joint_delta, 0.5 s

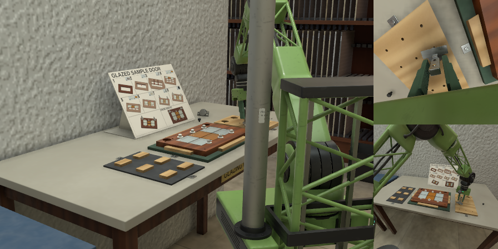R joints 4 44 91 -6 51 -31, 897 -85 34, -12 -7 -99, -50 86 0, 29. Torso joints 558. Base. Camera -949 507 497, 95 -17 -25, -17 -99 0

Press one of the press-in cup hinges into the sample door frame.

R512484541555409451500 B500500500
